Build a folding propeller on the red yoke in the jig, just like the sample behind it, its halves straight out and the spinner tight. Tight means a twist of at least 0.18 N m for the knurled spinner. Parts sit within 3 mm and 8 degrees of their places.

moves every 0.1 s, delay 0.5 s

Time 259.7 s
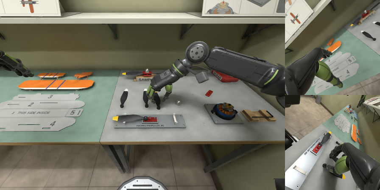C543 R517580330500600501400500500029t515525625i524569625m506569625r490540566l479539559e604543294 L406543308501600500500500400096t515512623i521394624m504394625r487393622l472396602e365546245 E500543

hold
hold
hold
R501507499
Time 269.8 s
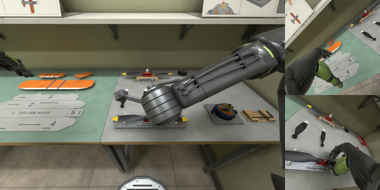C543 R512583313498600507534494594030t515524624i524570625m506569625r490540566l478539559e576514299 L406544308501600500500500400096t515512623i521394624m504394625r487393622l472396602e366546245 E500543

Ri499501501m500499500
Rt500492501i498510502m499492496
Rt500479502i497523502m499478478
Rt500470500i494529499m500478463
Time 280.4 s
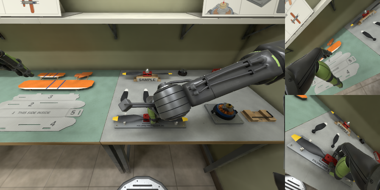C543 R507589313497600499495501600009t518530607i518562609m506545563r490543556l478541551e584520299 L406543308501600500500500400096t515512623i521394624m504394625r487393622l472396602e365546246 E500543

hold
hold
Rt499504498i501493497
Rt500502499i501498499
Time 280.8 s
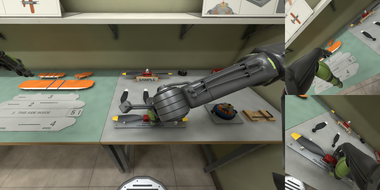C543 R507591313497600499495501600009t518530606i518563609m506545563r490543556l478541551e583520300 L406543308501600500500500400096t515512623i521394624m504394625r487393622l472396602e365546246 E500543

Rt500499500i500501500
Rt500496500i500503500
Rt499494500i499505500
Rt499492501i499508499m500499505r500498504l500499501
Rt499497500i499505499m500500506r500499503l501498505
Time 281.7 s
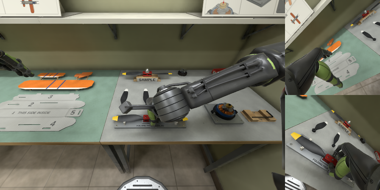C543 R507591313497600499495501600014t518526607i518565609m506545563r490543556l478541551e583520299 L406543308501600500500500400096t515512623i521394624m504394625r487393622l472396602e365546246 E500543

R501489499r500500502l501500502
R502480500e504487491
R506476503r500499501l500500502
R509478505r500499501l500500502
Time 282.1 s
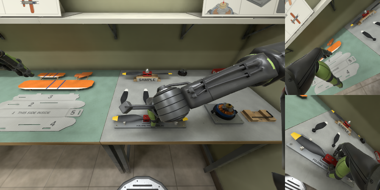C543 R507591313497600499495501600019t517523607i517571608m506544570r490541562l478540555e583521299 L406543308501600500500500400096t515512623i521394624m504394625r487393622l472396602e365546246 E500543

R507486504r500499501
hold
hold
hold
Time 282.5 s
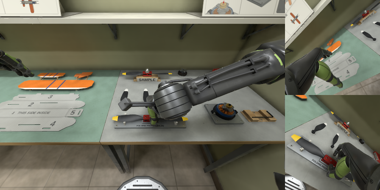C543 R508586313497600499495501600019t517523607i517571608m506543574r490541564l479539558e584518297 L406543308501600500500500400096t515512623i521394624m504394625r487393622l472396602e365546245 E500543

hold
hold
Rt500498504i500503506m500500504
Rt500489513i501514515m499505523
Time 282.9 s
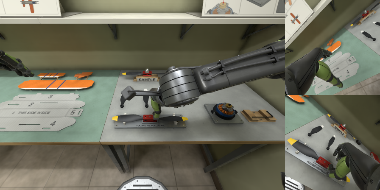C543 R510580315497600499495501600019t517523607i517571608m506543574r490540566l478539559e588516294 L406543308501600500500500400096t515512623i521394624m504394625r487393622l472396602e365546246 E500543

Rt502476517i502526516m499528544
Rt498469512i504529509m500552544
Rt499476503i505517502m501555526
Rt497488499i505506500m502537507
Rt499495499i503503499m501517500
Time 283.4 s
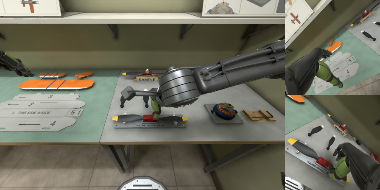C543 R510581315497600499495501600021t517522609i517573612m506543577r490540566l478539560e588516294 L406543308501600500500500400096t515512623i521394624m504394625r487393622l472396602e365546246 E500543

hold
hold
R507499503500494500500t500511502i501495501m500494500
R513499508500486500500t500512502i501490500m500488500
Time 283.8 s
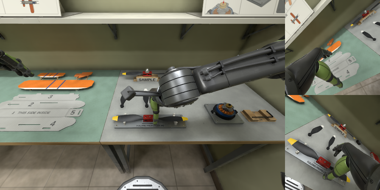C543 R510581315497600499495501600094t516490624i521603625m506596626r490540566l478539560e588516294 L406543308501600500500500400096t515512623i521394624m504394625r487393622l472396602e365546246 E500543

R521499513501476501500t500514501m500489500
R526499517501469501500t500510500i500495499m500489500
R528499518501467500500t499509500i500492499m500488500e544526473
R527499518501467500500t499511500i500489500m500488500e534523475
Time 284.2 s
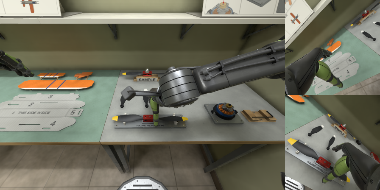C543 R510580315497600499494501600096t515488623i523602625m506606626r490540566l478539560e590517294 L406543308501600500500500400096t515512623i521394624m504394625r487393622l472396602e365546246 E500543

R527499518502467500500t500511500i500490500m500488500e525522479
R527499519502467500500t500509500i500489500m500488500e518523486
R528498519502466499500t500508500i500495500m500495500e511526495
R529499519501465499500t500502500i500495500m500495500e505525502
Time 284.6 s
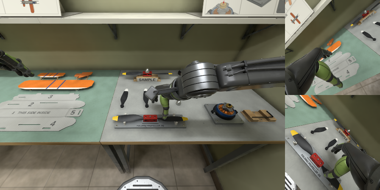C543 R519580321498600498457500590072t515504625i524592626m506592626r490540566l478539560e609528284 L406543308501600500500500400096t515512623i521394624m504394625r487393622l472396602e365546246 E500543

R528500519501465500500t500503500i500496500e499517506
R524500517502468500500t500502499m500497499
R519502512502475500500m500499500
R513507508501484500500
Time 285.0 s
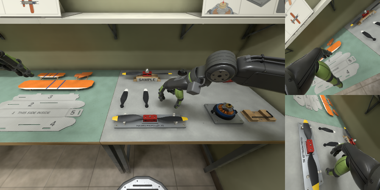C543 R529580328499600499424499565048t515515625i524580626m506578626r490540566l478539560e616535278 L406543308501600500500500400096t515512623i521394624m504394625r487393622l472396602e365546246 E500543

R507510504500491500500
R503507501
hold
hold
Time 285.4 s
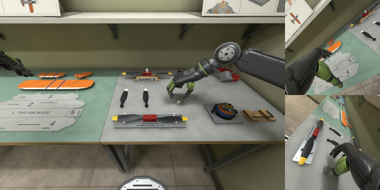C543 R542580337499600501401499516038t515520624i524573626m506573625r490540566l478539560e616544281 L406543308501600500500500400096t515512623i521394624m504394625r487393622l472396602e365545246 E500543

hold
hold
R501510500501500499500
R501520500
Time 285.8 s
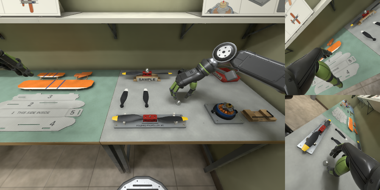C543 R545583338499600501400499504037t515521624i524573626m506573626r490540566l478539560e615545282 L406543308501600500500500400096t515512623i521394624m504394625r487393622l472396602e365545246 E500543

R501522500
R500518500t500504501i500494500m500494500
R500511499
R501504499t500504500i500493499m500494499
Rt500506500i500494500m500494500
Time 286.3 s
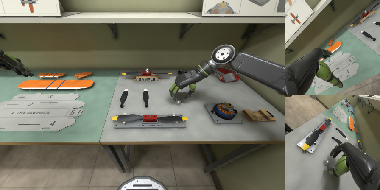C543 R545586338500600502400500504037t515521624i524573626m506573626r490540566l478539560e615546282 L406543308501600500500500400096t515512623i521394624m504394625r487393622l472396602e365545246 E500543

Rt500506500i500494500m500495500
Rt500505500i500495500m500495500
R500500500t500502499i500498499m500499499
Rt501506498i499497499m500498499l501500499
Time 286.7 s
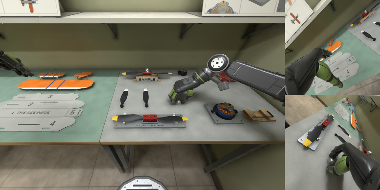C543 R545593339500600502400500504028t515524625i524567626m506567625r490540566l478539560e616549282 L406543308501600500500500400096t515512623i521394624m504394625r487393622l472396602e365545246 E500543

Rt501511497i499496498m500496498r500500497l501500497
Rt501513496i499494498m500495498
Rt501512497r500500497
R500497499r500500497l500500498
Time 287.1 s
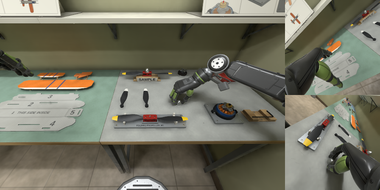C543 R545593339500600502400500504021t515527625i524563626m506563626r490540566l478539560e616549282 L406543308501600500500500400096t515512623i521394624m504394625r487393622l472396602e365545246 E500543

R500488499m499495498l500500498
R499478498500498500500r500500497l500501498e499489500
R493469494500490500500r500500497l501501498e493486507
R484466488500481500500e486488515
R475476483500472500500r500501498l500501498e480492521
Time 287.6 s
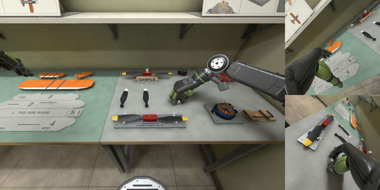C543 R545593339500600502400500504019t515529624i524562625m507563625r490540563l479539557e616549282 L406543308501600500500500400096t515512623i521394624m504394625r487393622l472396602e365545246 E500543

R471490479500466500500e475497525
R470497478500464500500e471497526
R470499478499464500500r499501498l500501498
R470499478499464500500
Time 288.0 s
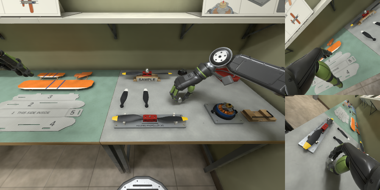C543 R543585337500600502400500498019t515529624i524562625m506562625r490540560l479540554e614546284 L406543308501600500500500400096t515512623i521394624m504394625r487393622l472396602e365546245 E500543

R469500477500464500500
R470499478500465500500r500502499e462498521
R471499479500466500500e460497519
R475500481500470500500e463497515
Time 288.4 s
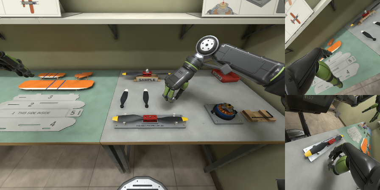C543 R531579329500600502412501452019t515529624i524562625m506562625r490541558l479541552e604544293 L406543308501600500500500400096t515512623i521394624m504394625r487393622l472396602e365546245 E500543

R479501484499475500500e468499511
R486502488499481500500
R491504491500487501500
R496504495
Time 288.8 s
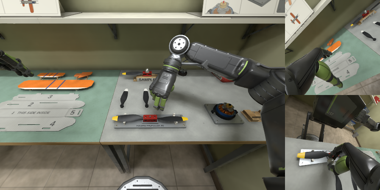C543 R516579319499600501455501411019t515529624i524562625m506562625r490542556l478542551e584543306 L406543308501600500500500400096t515512623i521394624m504394625r487393622l472396602e365546245 E500543

R499503498500499500500
R501502500
R501501500
R501500499
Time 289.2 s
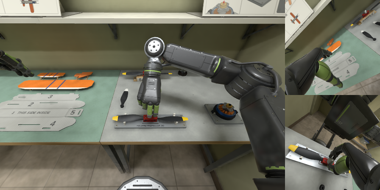C543 R508580313499600500489500401019t515529624i524562625m506562625r490543555l478542550e574544310 L406543308501600500500500400096t515512623i521394624m504394625r487393622l472396602e366545246 E500543

hold
hold
hold
hold
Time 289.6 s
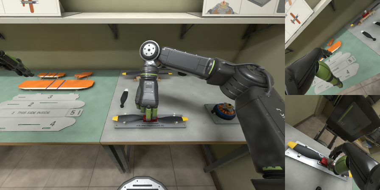C543 R507582312499600500492500400019t515529624i524562625m506562625r490543555l478542550e573544310 L406543308501600500500500400096t515512623i521394624m504394625r487393622l472396602e365545246 E500543

R501500499501500500500
R501502499
R501503499
R501503500
R501503500
hold
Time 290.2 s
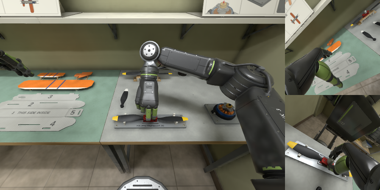C543 R507582312499600500491500400019t515529624i524562625m506562625r490543555l478542550e573544310 L406543308501600500500500400096t515512623i521394624m504394625r487393622l472396602e366546246 E500543

hold
R501499499
hold
hold
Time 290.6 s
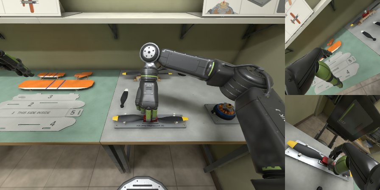C543 R507584312499600501491501400019t515529624i524562625m506562625r490543555l478542550e573545310 L406543308501600500500500400096t515512623i521394624m504394625r487393622l472396602e365546246 E500543

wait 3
R501500499500501500500
R501500499500506500500
R501500500500512500500
R500500500500519501500
R501500499500526501500
R501500499500535500500e530499489
R501500500500541500500
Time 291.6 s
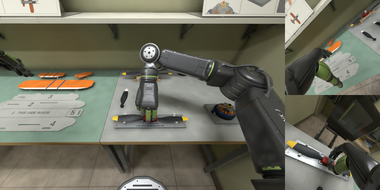C543 R507584312499600501488501401019t514529624i524562625m506562625r490543555l478542550e574545310 L406543308501600500500500400096t515512623i521394624m504394625r487393622l472396602e366546246 E500543

R501500500500543500500t503511497i498493498e534493483
R501500499500543500500
R501500499500543501500
R501500500500543501500e527485479
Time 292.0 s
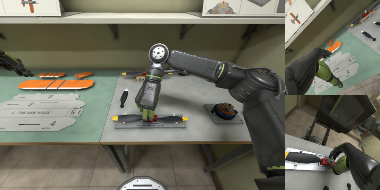C543 R507584312499600501458501409018t514529624i524562625m506562625r490543555l478542550e580546308 L406543308501600500500500400096t515512623i521394624m504394625r487393622l472396602e365546246 E500543

R501500500500543500500
R501500499500543500500
R501500499500542501500
R501500500500540501500e502474489
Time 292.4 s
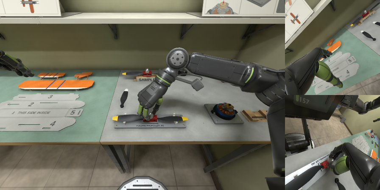C543 R507584312500600502412501453018t514529624i523562625m506562625r490543555l478542550e594543301 L406543308501600500500500400096t515512623i521394624m504394625r487393622l472396602e365546246 E500543

R501500500499539500500
R501500500499540500500
R501500500500542500500
R501500500500543500500
